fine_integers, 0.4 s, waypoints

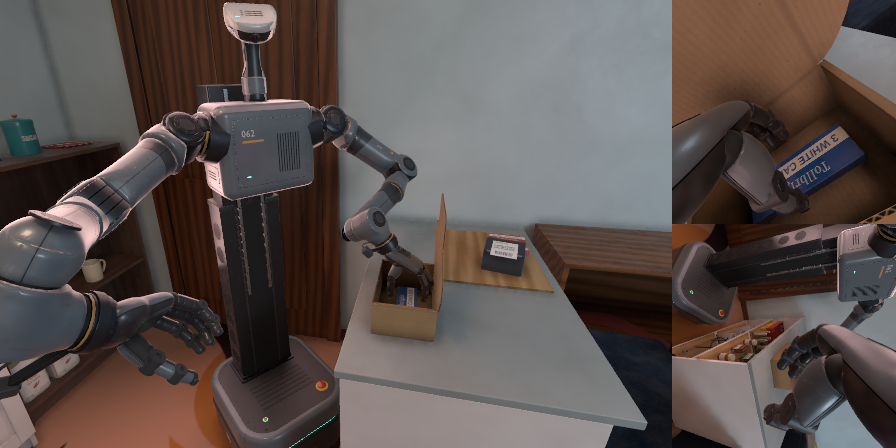R 576 -376 244, 35 56 -75, -85 53 0, 45, tips 17 16 123, 26 78 124, 6 78 124, -15 78 121. L 461 199 58, 2 1 -100, -76 -65 -2, 69, tips 16 -3 124, 27 -89 125, 6 -89 125, -16 -89 121. Base. Camera 1007 -453 597, -74 56 -37, 61 79 -1
57581,-37625,24435,-11951,21639,4540,4517,1700,1622,12328,2636,7777,12437,560,7802,12438,-1538,7822,12117,46129,19875,5758,-28343,13120,-158,6923,1647,-341,12399,2740,-8887,12490,560,-8941,12460,-1640,-8943,12081,0,0,0

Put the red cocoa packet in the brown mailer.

57564,-37625,24455,-11951,21640,4533,4552,1705,1591,12331,2609,7785,12433,560,7863,12415,-1582,7801,12115,42718,21698,12400,-29729,11216,2748,6954,1659,-347,12402,2766,-8906,12489,560,-8918,12460,-1666,-8919,12079,2,1,0
